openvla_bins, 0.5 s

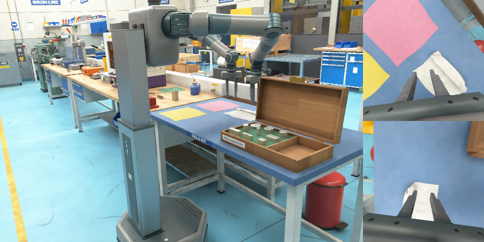R 458 -119 1847, 5 95 29, -86 19 -48, 41. L 336 -167 2011, 5 95 30, 100 -4 -6, 41. Base. Camera 566, -5 -95 -30

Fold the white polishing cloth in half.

117 127 120 128 126 127 81 120 127 123 124 68 109 81 128 128 128
